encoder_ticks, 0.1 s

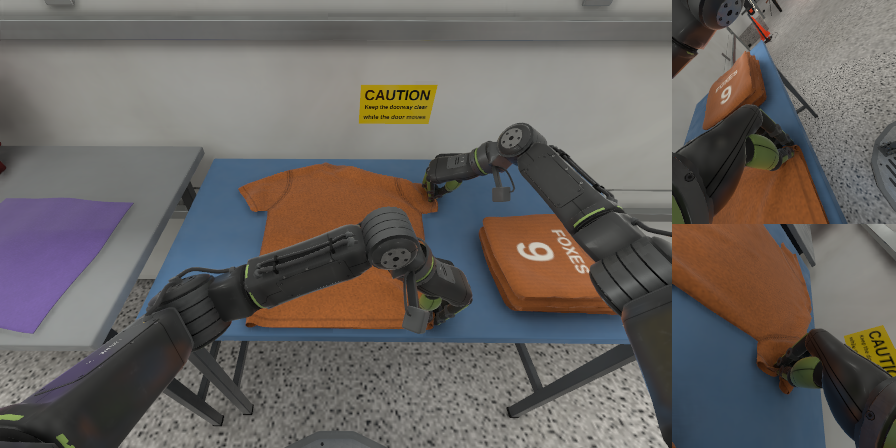R joints 66 33 -54 50 94 -64 -75, 657 -241 777, 27 -1 -96, 28 96 7, 0, tips 15 48 123, 23 51 126, 5 45 124, -12 47 121, -28 49 109. L joints 53 1 -68 97 57 -75 -6, 343 -172 775, 0 1 -100, -4 100 1, 0, tips 15 -38 124, 22 -51 126, 2 -47 123, -13 -47 122, -27 -49 110. Torso joints 302. Base. Head 0 47. Camera 101 -1 1270, 68 0 -73, 0 -100 0
2798,2420,1431,2617,3113,1321,1190,0,15,48,123,23,51,126,5,45,124,-12,47,121,-28,49,109,2654,2054,1275,3152,2696,1191,1982,0,15,-38,124,22,-51,126,2,-47,123,-13,-47,122,-27,-49,110,302,0,0,2048,2049,2582

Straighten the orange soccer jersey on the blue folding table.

2796,2418,1428,2617,3110,1320,1192,0,20,83,103,19,27,114,5,39,120,-12,47,121,-28,49,109,2652,2055,1275,3151,2696,1193,1980,0,21,-77,103,18,-27,114,5,-41,120,-13,-47,122,-27,-49,109,301,0,0,2048,2048,2582
